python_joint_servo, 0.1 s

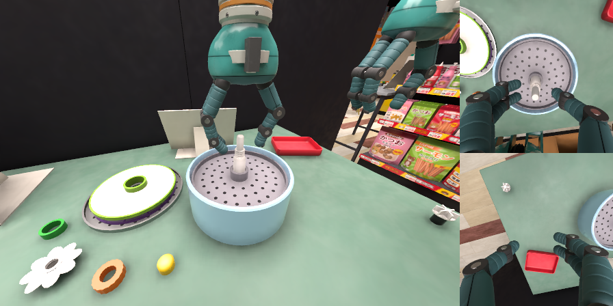R joints 72 87 -49 115 96 -92 -44, 420 -330 195, 0 0 -100, -1 100 0, 55, tips 0 -36 146, 12 35 147, -12 35 147. L joints 105 24 -79 90 -88 84 -3, 418 -77 142, 0 -1 -100, 0 -100 1, 48, tips 0 33 145, 12 -32 146, -12 -32 146. Torso joints 459. Base. Head -11 30. Camera 196 -17 250, 85 -16 -50, -19 -98 0
right.servo_j([1.257, 1.511, -0.857, 1.999, 1.684, -1.607, -0.765])
right.gripper.move(0.055)
right.move_thumb(0.000, -0.036, 0.146)
right.move_index(0.012, 0.035, 0.147)
right.move_middle(-0.012, 0.035, 0.147)
left.servo_j([1.830, 0.421, -1.376, 1.564, -1.536, 1.470, -0.048])
left.gripper.move(0.048)
left.move_thumb(0.000, 0.033, 0.145)
left.move_index(0.012, -0.032, 0.146)
left.move_middle(-0.012, -0.032, 0.146)
torso.move(0.459)
base.move(0.000, 0.000, 0.000)
head.move(-0.186, 0.525)

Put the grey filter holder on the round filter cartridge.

right.move_thumb(0.000, -0.037, 0.146)
right.move_index(0.012, 0.036, 0.147)
left.servo_j([1.797, 0.410, -1.401, 1.561, -1.572, 1.438, -0.047])
left.move_middle(-0.012, -0.033, 0.146)
head.move(-0.184, 0.524)
